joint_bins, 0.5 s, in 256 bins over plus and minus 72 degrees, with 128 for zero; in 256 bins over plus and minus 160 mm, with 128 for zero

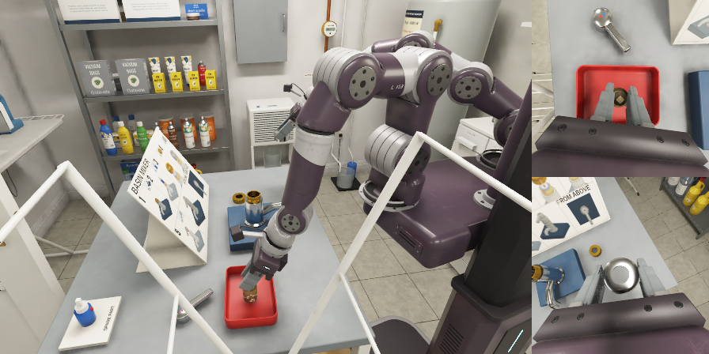R joints -36 56 -5 72 44 25 119, 553 250 227, 31 58 -75, 88 -47 0, 54. L joints 93 -4 77 95 137 19 17, 95 530 72, 21 44 -87, 90 -43 0, 23. Torso joints 732. Base. Camera -393 651 643, 81 -29 -50, -35 -94 -3

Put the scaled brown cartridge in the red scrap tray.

128 128 128 128 128 128 129 121 128 130 130 125 129 128 127 1 128 128 128 128
